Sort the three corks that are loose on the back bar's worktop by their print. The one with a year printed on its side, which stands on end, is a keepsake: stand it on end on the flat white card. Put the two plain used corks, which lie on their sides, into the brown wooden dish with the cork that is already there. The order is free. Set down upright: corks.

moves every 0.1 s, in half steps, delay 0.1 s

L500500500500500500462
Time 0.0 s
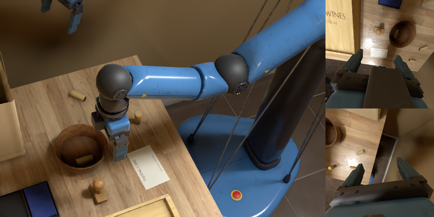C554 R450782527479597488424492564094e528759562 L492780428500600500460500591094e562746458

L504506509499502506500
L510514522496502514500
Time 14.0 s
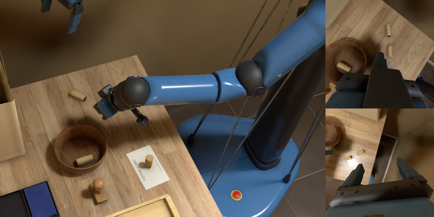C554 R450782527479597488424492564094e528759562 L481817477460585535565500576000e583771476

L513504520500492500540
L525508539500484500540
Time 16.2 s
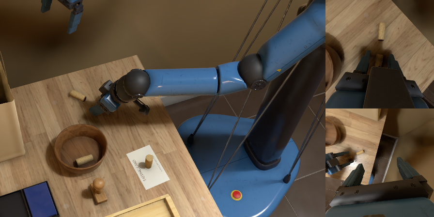C554 R450782527479597488424492564094e528759562 L480834493454585527551500586052e586773484

hold
L500500500500498500460
L502500501500498500460
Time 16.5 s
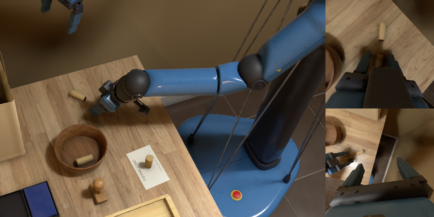C554 R450782527479597488424492564094e528759562 L480834493454585527551500586052e586773484

L502500501500500500460
hold
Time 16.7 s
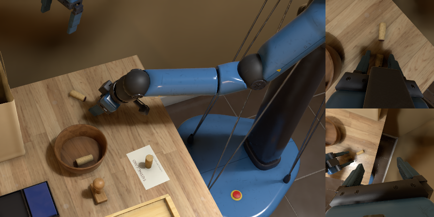C554 R450782527479597488424492564094e528759562 L480835493454585527551500586052e586774484

hold
L500498500500500500462
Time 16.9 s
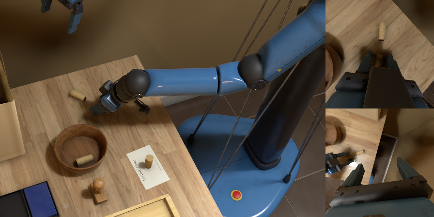C554 R450782527479597488424492564094e528759562 L480835493454585527551500586039e586773484

hold
hold
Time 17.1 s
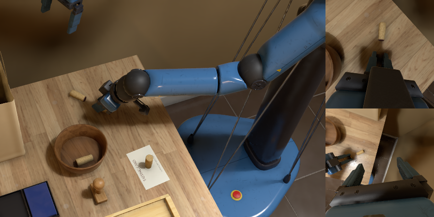C554 R450782527479597488424492564094e528759562 L480834493454585527551500586020e586773484

hold
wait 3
L500482493
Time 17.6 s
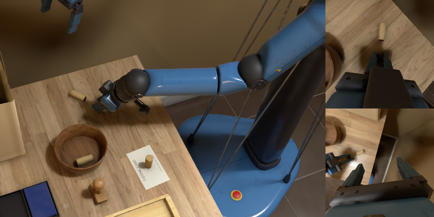C554 R450782527479597488424492564094e528759562 L480834493454585527551500586020e586773484

L499462483500498500500
L498446458500494500500
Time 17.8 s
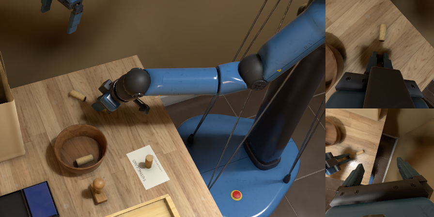C554 R450782527479597488424492564094e528759562 L480830491454585527550500586020e586774484

L495436436500488500500
L490440421500484500500
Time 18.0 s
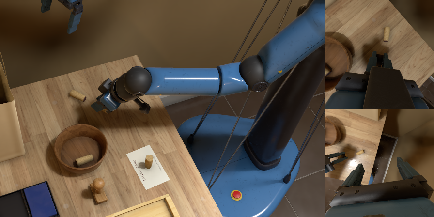C554 R450782527479597488424492564094e528759562 L480823484453585525546500589020e586774482

L488448413500482500500
L487460407500482500500
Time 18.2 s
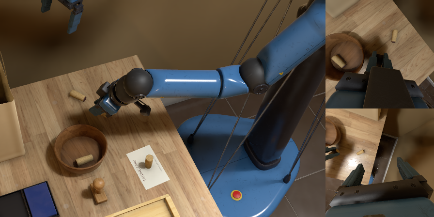C554 R450782527479597488424492564094e528759562 L479819477451585522542500591020e586773480

L484474408498482499500
L484496424498486499500
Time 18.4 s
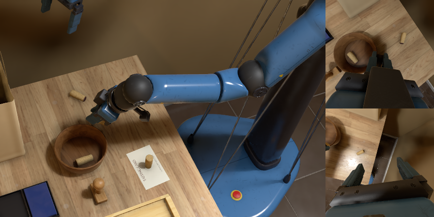C554 R450782527479597488424492564094e528759562 L477815467450585519536500593020e584772477

L484514446500490500500
L490520470500494500500
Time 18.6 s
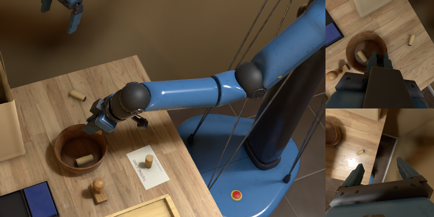C554 R450782527479597488424492564094e528759562 L475816458450585516530500595020e581769473

L495516490
L498508499
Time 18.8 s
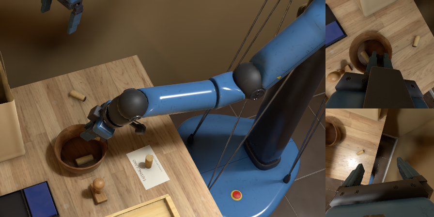C554 R450782527479597488424492564094e528759562 L474818456450585516529500596020e580768472

hold
hold
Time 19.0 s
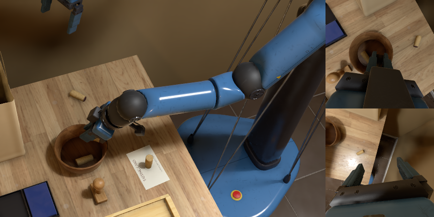C554 R450782527479597488424492564094e528759562 L474818456450585516529500596020e580768472

hold
L494516501
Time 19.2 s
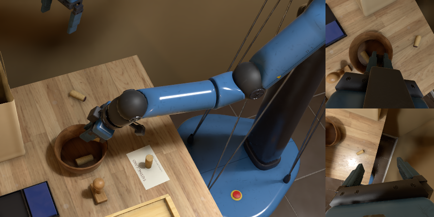C554 R450782527479597488424492564094e528759562 L474818456449585516529500596020e580768472

L491534504
L488544504
